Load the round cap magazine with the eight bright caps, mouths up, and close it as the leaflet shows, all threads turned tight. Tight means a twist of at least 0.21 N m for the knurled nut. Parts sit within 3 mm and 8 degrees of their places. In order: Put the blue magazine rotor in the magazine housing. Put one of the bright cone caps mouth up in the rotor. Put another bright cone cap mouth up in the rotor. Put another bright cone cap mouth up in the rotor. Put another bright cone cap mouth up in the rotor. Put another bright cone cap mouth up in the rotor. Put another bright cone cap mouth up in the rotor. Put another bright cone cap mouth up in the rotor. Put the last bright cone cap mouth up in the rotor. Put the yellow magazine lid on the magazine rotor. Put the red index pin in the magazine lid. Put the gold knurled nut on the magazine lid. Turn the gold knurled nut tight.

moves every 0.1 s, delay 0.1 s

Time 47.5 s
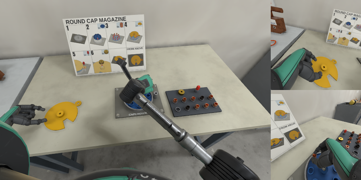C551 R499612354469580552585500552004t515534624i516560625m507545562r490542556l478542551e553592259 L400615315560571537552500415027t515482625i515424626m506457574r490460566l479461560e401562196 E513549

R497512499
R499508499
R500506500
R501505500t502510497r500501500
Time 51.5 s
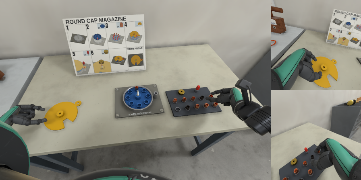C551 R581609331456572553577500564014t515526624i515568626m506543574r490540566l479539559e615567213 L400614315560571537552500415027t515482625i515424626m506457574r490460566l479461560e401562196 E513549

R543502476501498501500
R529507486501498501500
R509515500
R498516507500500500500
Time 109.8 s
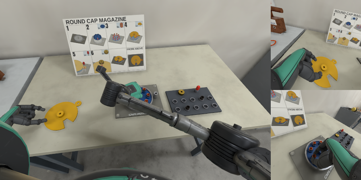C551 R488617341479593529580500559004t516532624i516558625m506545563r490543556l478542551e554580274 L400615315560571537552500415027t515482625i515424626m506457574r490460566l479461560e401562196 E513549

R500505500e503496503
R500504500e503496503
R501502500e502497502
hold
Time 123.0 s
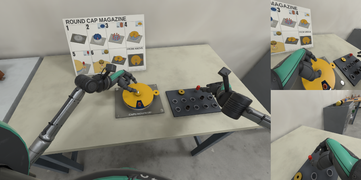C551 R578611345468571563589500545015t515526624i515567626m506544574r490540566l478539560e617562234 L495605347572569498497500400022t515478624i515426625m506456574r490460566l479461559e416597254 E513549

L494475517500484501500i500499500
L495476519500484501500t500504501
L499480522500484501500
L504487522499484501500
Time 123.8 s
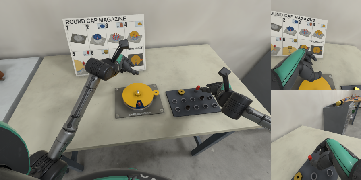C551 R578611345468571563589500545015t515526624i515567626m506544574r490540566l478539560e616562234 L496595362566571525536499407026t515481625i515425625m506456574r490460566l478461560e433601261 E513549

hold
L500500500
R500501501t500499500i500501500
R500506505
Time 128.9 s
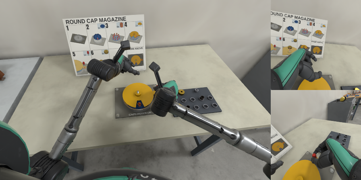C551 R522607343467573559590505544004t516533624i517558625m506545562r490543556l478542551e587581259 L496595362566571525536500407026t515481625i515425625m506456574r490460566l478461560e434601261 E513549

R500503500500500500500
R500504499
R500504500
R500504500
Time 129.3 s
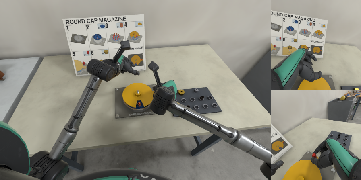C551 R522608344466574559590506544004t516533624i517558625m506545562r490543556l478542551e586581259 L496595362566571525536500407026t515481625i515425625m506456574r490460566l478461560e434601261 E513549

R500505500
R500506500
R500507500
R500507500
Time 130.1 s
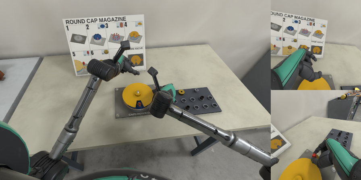C551 R522613344466574559590506544004t516533624i517558625m506545562r490543556l478542551e586583258 L496595362566571525536500407026t515481625i515425625m506456574r490460566l478461560e434601261 E513549

R500503499
hold
R500500500
hold
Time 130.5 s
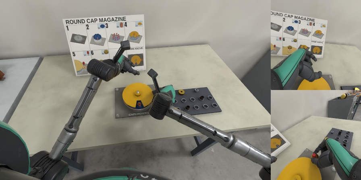C551 R522615344466574559590506544004t516533624i517558626m506545562r490543556l478542551e585583257 L496595362566571525536500407026t515481625i515425625m506456574r490460566l478461560e434601261 E513549

Rt503516495i502484494
Rt502508498i501492498
Rt500499500i500501500
hold
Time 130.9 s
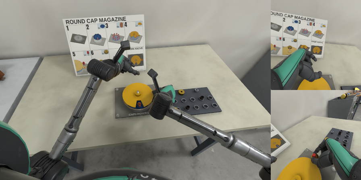C551 R522615344466574559590506544004t516533624i517559626m506545562r490543556l478542551e586583258 L496595362566571525536500407026t515481625i515425625m506456574r490460566l478461560e434601261 E513549

Rt500499500i500501500
Rt500498500i500502500
Rt500497500i500503500
Rt500491500i499510500m500500502r500499502l500499501
Rt500489500i499513500m500498507r500498506l501498505
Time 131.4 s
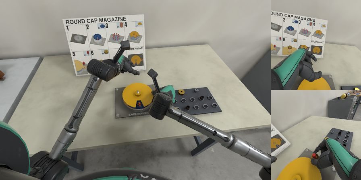C551 R522615344466574559590506544010t516529624i517563626m506545562r490543556l478542551e586583257 L496595362566571525536500407026t515481625i515425625m506456574r490460566l478461560e434601261 E513549

Rm500497508r500499504l500499504
Rt499496500m500499508r500499503l501499506
Rm500500505r500498504
Ri499500500m500501503l501499504
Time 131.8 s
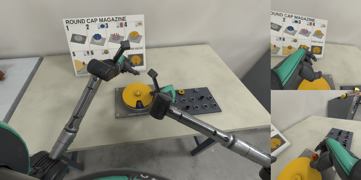C551 R522615344466574559590506544024t515519624i516575626m506543572r490541561l479539557e586583257 L496595362566571525536500407026t515481625i515425625m506456574r490460566l478461560e434601261 E513549

R501493500r500499503l500500502
R503484499m500500501e505494504
R512479496500499500500m500500501r500501501 L506500499499500502500e498498507
R524480492500498500500r500501501 L515500498498501505500e500497514
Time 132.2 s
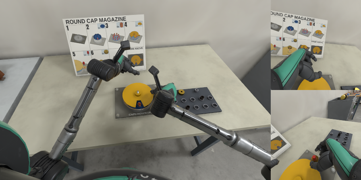C551 R523611344466573559590506544025t515519624i515575626m506543574r490539565l479539559e587582258 L496595362566571525536499407026t515481625i515425625m506456574r490460566l478461560e434601261 E513549

R537483489501497499500 L525501496497503509500e504495522
R547488487501496499500 L534501495496504511500e513494526
R551492485501495500500 L541501494496505513500e516489534
R552493484501496500500 L545502493496506515500e518484540
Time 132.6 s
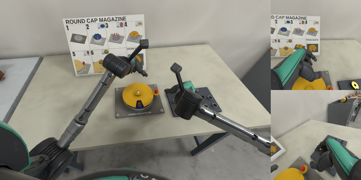C551 R539604339464573558587505548025t515519624i515575626m506543574r490540566l479539559e600576250 L508596360557580519532499405026t515481625i515425625m506456574r490460566l478461560e437599270 E513549

R552494484501496499500 L546503493495506517500e519478545
R552493485501496499500 L547503492495506516500e522472547
R552493485501496500500 L546502493496506516500e527469543
R552494484501495500500 L546503493496505516500e538471531
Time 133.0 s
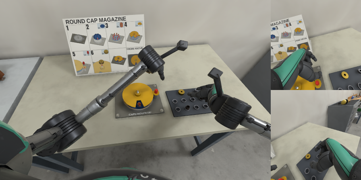C551 R561602332461573557584504553025t515519624i515575626m506543574r490540566l479539559e617562233 L527598356537592509524500403026t515481625i515425625m506456574r490460566l478461560e445590288 E513549

R552493484501495499500 L547503493497505516500
R553493484501496499500 L548503492497506516500e549470515
R553493484501496500500 L544508492497506516500e544465515
R552493484501496500500 L538513494498505515500e540464511
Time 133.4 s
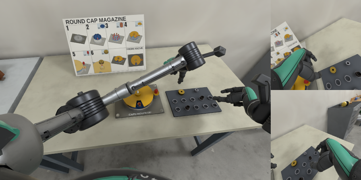C551 R584599325458572555581502559025t515519624i515575626m506543574r490540566l479539559e624543215 L546600353514599502516500401026t515481625i515425625m506456574r490460566l478461560e463578298 E513549

R551493484501496500500 L526519497499504511500e529473506
R551493484502496500500 L513521498499503506500e514485503
R548493485501496500500 L504517499e504495501
R544493487501496499500 Le500499500
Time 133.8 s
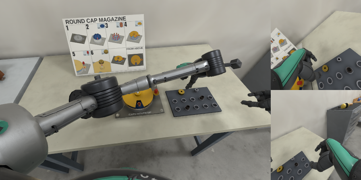C551 R606597318455571554577501563025t515519624i515575626m506543574r490540566l479539559e623526203 L555608351499600500511500401026t515481625i515425625m506456574r490460566l478461560e476566301 E513549

R537494489501497499500
R529496491
R518498494
R508499498
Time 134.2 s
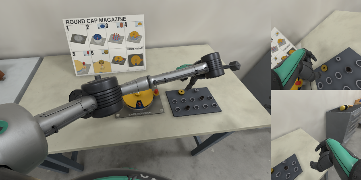C551 R620595314453571553575500566025t515519624i515575626m506543574r490540566l479539559e622519200 L556609351500600500511500401026t515481625i515425625m506456574r490460566l478461560e476566301 E513549

hold
hold
hold
L500500500
L500502500
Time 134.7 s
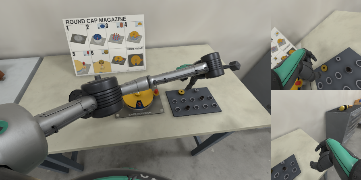C551 R621595314453571553575500566025t515519624i515575626m506543574r490540566l479539559e621518199 L556609351500600500511500401026t515481625i515425625m506456574r490460566l478461560e476566301 E513549

L500511500e500499501
L500520500e500497503
L500526501501500500500e501496503
L500528501e502496502
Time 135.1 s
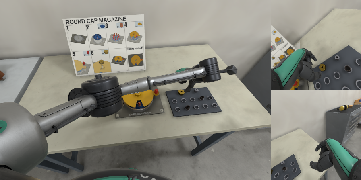C551 R621595314453571553575500566025t515519624i515575626m506543574r490540566l479539559e621518199 L556615351500600500511500401026t515481625i515425625m506456574r490460566l478461560e476565302 E513549

L500524500e503496501
L500517500500500500500e503496501
L500509500e502498501
hold
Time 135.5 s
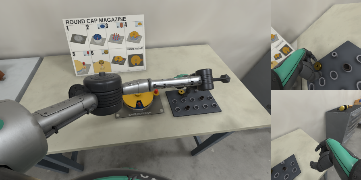C551 R621595314453571553575500566025t515519624i515575626m506543574r490540566l479539559e621518199 L556624352500600500511500401026t515481625i515425625m506456574r490460566l478461560e477564302 E513549

hold
Lt500498500i499499501
Lt500494500i499503501
Lt500494500i500504500
Lt500494500i500507500
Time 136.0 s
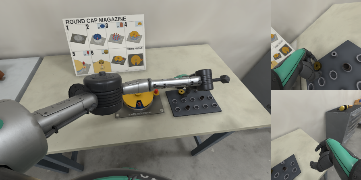C551 R621594314453571553575500566025t515519624i515575626m506543574r490540566l479539559e621518199 L556624352500600500511500401022t515478625i515426626m506456574r490460566l478461560e477563302 E513549

Lt500495500i500507500
Lt500495500i500506500
Lt500495500i500507500
Lt501495499i501506499
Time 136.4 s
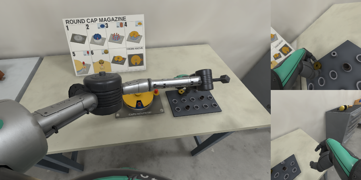C551 R621595314453571553575500566025t515519624i515575626m506543574r490540566l479539559e621518199 L556624352500600500511500401014t515473625i515432626m506456574r490460566l478461560e477563302 E513549

Lt501488496i502513496m500500497r500500497l500500498
Lt502481494i503519494l501500497
Lt502480494i503519494m500500497r500500497
L498493501t502479494m500500497r500500497l501499497
L496484503m500500497r500500497e494489509
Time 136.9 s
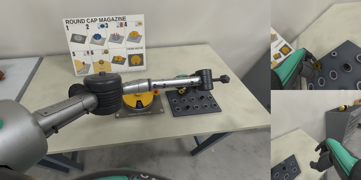C551 R621595314453571553575500566025t515519624i515575626m506543574r490540566l479539559e621518199 L556624352500600500511500401013t515473624i515434626m506456572r490460563l479461557e477563302 E513549

L488480509500499500500i502519494m500500497r500500497l500500498e487484515
L477482517m500500497r500500497l500500498e479486517
L466487523499499500500e469491517
L457488525499498500500m500500497r500499497l500499498e462494516
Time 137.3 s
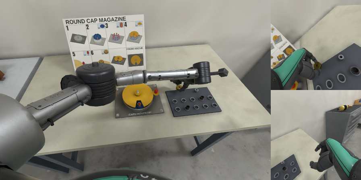C551 R621595314453571553575500566025t515519624i515575626m506543574r490540566l479539559e621518199 L551618355500600501512501401012t515472625i515434626m506456568r490460560l479460554e471559308 E513549

L451488520e456497514
L448487513500498500500m500500497l500499498e452497511
L448487502500497500500e449497506
L448487491t501480494m500499498r500499499l500499499e448497502
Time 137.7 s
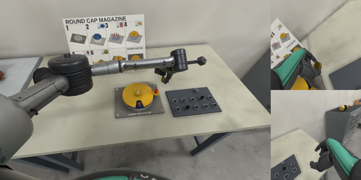C551 R621595314453571553575500566025t515519624i515575626m506543574r490540566l479539559e621518199 L531612364500600500514500401012t515472625i515434626m507456564r490459557l478459552e453557313 E513549

L452488480499498500500e449498498
L456489471499498500500e454495496
L462490467499498501500r499498499e460493495
L470491467499498501500e468494494
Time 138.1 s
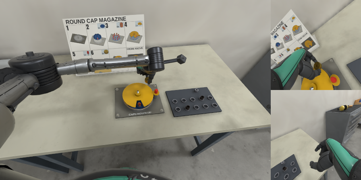C551 R621595314453571553575500566025t515519624i515575626m506543574r490540566l479539559e622518199 L510607357501600501518501402013t515472625i515434626m507455563r490458556l478458551e431555313 E513549

L478496472e478498493
L485502479e485501494
L492504487
L497503494
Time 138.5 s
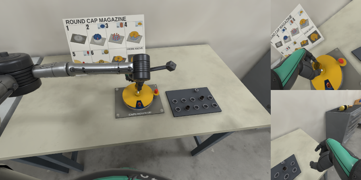C551 R621594314453571553575500566025t515519624i515575626m506543574r490540566l479539559e621518199 L500605345500600501519501402013t515472625i515434626m507455563r490457556l478458551e419554310 E513549

hold
hold
hold
L502500499
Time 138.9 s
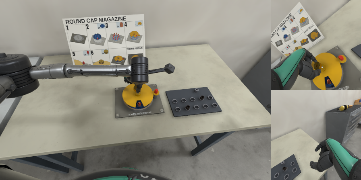C551 R621594314453571553575500566025t515519624i515575626m506543574r490540566l479539559e621518199 L499606344500600500519500402013t515472625i515434626m507455563r490457556l478458551e419554310 E513549

L504501498
hold
L501502499
L500504500
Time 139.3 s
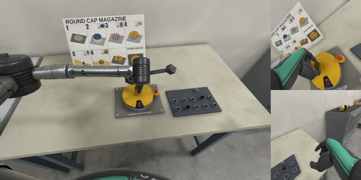C551 R621594314453571553575500566025t515519624i515575626m506543574r490540566l479539559e621518199 L500606343500600500519500402013t515472625i515434626m507455563r490457556l478458551e420555310 E513549

L500505500
L500505500
L500505500
L500505500
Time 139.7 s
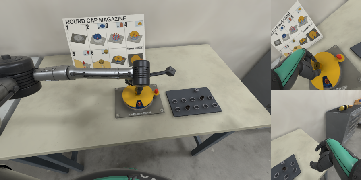C551 R621594314453571553575500566025t515519624i515575626m506543574r490540566l479539559e621518199 L500609343500600500519500402013t515472625i515434626m507455563r490457556l478458551e420555310 E513549

L500504500
hold
hold
hold
L500499499500505500500
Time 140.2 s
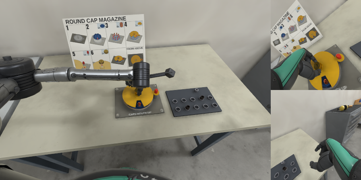C551 R621594314453571553575500566025t515519624i515575626m506543574r490540566l479539559e621518199 L500610343500600500519500402013t515472625i515434626m507455563r490457556l478458551e420556310 E513549

L500500499500512500500
L500500499500522499500
L500500499499531499500e474487492
L499500499499541500500
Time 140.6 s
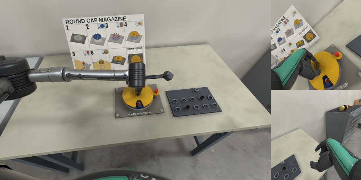C551 R621594314453571553575500566025t515519624i515575626m506543574r490540566l479539559e621518199 L500610343500600500502500400013t515472624i515434626m507455563r490457556l478458551e415555308 E513549

L500500499499549500500
L500501499499553499500e474481489
L499501498499553499500e483473496
L499501498499547499500e494468503
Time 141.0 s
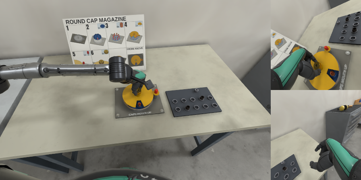C551 R621595314453571553575500566025t515519624i515575626m506543574r490540566l479539559e622518199 L500610343499600500439499421013t514472624i515434626m507455563r490457556l478458551e404548304 E513549

L499501499499540499500e502473506
L499500500499537499500
L499501500499537500500
L499501499499538500500e513506508
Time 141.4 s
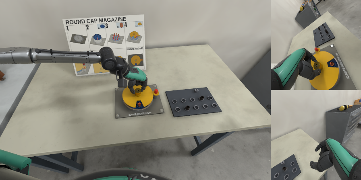C551 R621595314453571553575500566025t515519624i515575626m506543574r490540566l479539559e621518199 L500611343499600500404500472012t514472624i515433626m507455563r490457556l478458551e403538306 E513549

L499500499499541499500
L499500499499547500500
L499500499499552500500e538511517
L500500499500554500500
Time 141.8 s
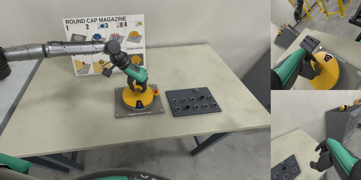C551 R621595314453571553575500566025t515519624i515575626m506543574r490540566l479539559e621518199 L500610343500600500405500532012t514471624i515433626m507455563r490457556l478458551e411542310 E513549

L500500500500555500500t504482494e550503516
L499500500500555500500
L499500500500555501500e552497510
L499499500500555501500
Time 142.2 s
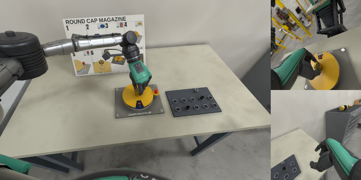C551 R621595314453571553575500566025t515519624i515575626m506543574r490540566l479539559e621518199 L500611343501600500457501590013t515472624i515434626m507455562r490457556l478458551e431544316 E513549

L498499500500555501500
L498499500501555501500e536492501
L498499500501552501500
L498499501501543501500t501480494
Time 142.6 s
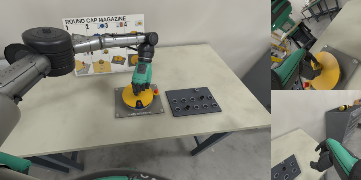C551 R621594313453571553575500566025t515519624i515575626m506543574r490540566l479539559e621518199 L500610343501600499536500593013t516473624i515435626m507455562r490457556l478458551e449542318 E513549

L498499501501531501500
L498499501501516501500
L499499501500505501500
hold
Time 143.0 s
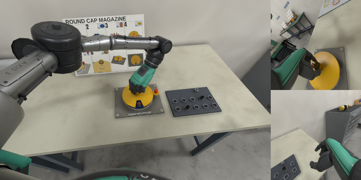C551 R621595314453571553575500566025t515519624i515575626m506543574r490540566l479539559e621518199 L500611343500600500574500567013t515473624i515435626m507455562r490457556l478458551e453540318 E513549

hold
L499499501501499500500t501486496i502513496
L500500501501496500500t500496499i500504499
L500500501501488500500t500501500i500499500
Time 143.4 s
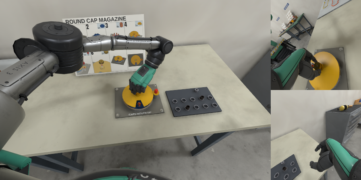C551 R621594314453571553575500566025t515519624i515575626m506543574r490540566l479539559e621518199 L500611343500600499575501567014t515473624i515434626m507455562r490457556l478458551e454540318 E513549

L500500501501478499500t500501500i500499500e496501501
L500500501501464499500t501502500i500499500
L500500500500451500500t501502500i500498500
L500500499500446500500t500506500i500495500m500501502r500501502l500501501e469507500
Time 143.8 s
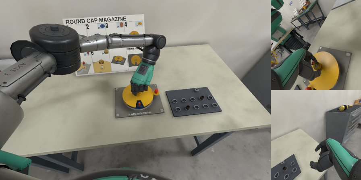C551 R621594314453571553575500566025t515519624i515575626m506543574r490540566l479539559e621518199 L501611343500600500542500591017t515475624i515431626m507455562r490457556l478458551e452541318 E513549

L499500500500445500500t500505500i500494499m500501506r500502504l501502503
L499500500501444499500i500496499m500500507r501503505l501502506e452503497
L499500500501444499500i500499500m500500506r500501506l500500504
L500500499500444499500m500500506l500500502e445499488
